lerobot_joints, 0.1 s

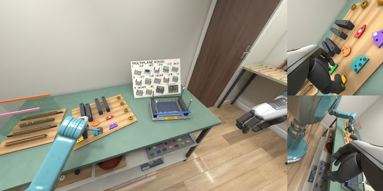R joints 84 82 -69 102 125 -87 -71, 383 -369 232, 0 0 -100, -3 100 0, 26, tips 16 26 125, 24 67 126, 6 68 126. L joints 9 21 -6 128 -11 -100 32, 426 344 56, -4 19 -98, -88 -47 -6, 16, tips 17 -24 106, 17 -68 107, 6 -43 74. Torso joints 311. Base. Head 4 39. Camera 152 6 557, 77 6 -63, 7 -100 0
{"right_j1.pos": 84.5, "right_j2.pos": 82.2, "right_j3.pos": -69.2, "right_j4.pos": 101.6, "right_j5.pos": 125.2, "right_j6.pos": -86.7, "right_j7.pos": -71.0, "right_grip.pos": 28, "right_thumb_x.pos": 15.5, "right_thumb_y.pos": 25.9, "right_thumb_z.pos": 124.6, "right_index_x.pos": 23.8, "right_index_y.pos": 67.0, "right_index_z.pos": 125.6, "right_middle_x.pos": 6.0, "right_middle_y.pos": 67.7, "right_middle_z.pos": 125.8, "left_j1.pos": 8.8, "left_j2.pos": 21.0, "left_j3.pos": -6.0, "left_j4.pos": 127.5, "left_j5.pos": -10.8, "left_j6.pos": -99.5, "left_j7.pos": 31.7, "left_grip.pos": 17, "left_thumb_x.pos": 16.6, "left_thumb_y.pos": -24.4, "left_thumb_z.pos": 106.1, "left_index_x.pos": 17.2, "left_index_y.pos": -68.0, "left_index_z.pos": 107.1, "left_middle_x.pos": 6.3, "left_middle_y.pos": -43.5, "left_middle_z.pos": 73.6, "t1.pos": 311.1, "forward.pos": 0.0, "left.pos": 0.0, "turn_left.pos": 0.0, "pan.pos": 4.1, "tilt.pos": 39.4}

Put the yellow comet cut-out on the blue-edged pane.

{"right_j1.pos": 84.5, "right_j2.pos": 82.1, "right_j3.pos": -69.2, "right_j4.pos": 101.5, "right_j5.pos": 125.2, "right_j6.pos": -86.7, "right_j7.pos": -71.0, "right_grip.pos": 28, "right_thumb_x.pos": 15.6, "right_thumb_y.pos": 25.9, "right_thumb_z.pos": 124.6, "right_index_x.pos": 23.7, "right_index_y.pos": 66.9, "right_index_z.pos": 125.5, "right_middle_x.pos": 6.0, "right_middle_y.pos": 67.6, "right_middle_z.pos": 125.8, "left_j1.pos": 4.7, "left_j2.pos": 18.9, "left_j3.pos": 2.9, "left_j4.pos": 129.0, "left_j5.pos": -7.0, "left_j6.pos": -98.9, "left_j7.pos": 36.3, "left_grip.pos": 17, "left_thumb_x.pos": 16.7, "left_thumb_y.pos": -24.5, "left_thumb_z.pos": 107.0, "left_index_x.pos": 17.2, "left_index_y.pos": -69.0, "left_index_z.pos": 107.1, "left_middle_x.pos": 6.4, "left_middle_y.pos": -43.5, "left_middle_z.pos": 74.7, "t1.pos": 311.1, "forward.pos": 0.2, "left.pos": -0.1, "turn_left.pos": 0.0, "pan.pos": 4.2, "tilt.pos": 39.4}
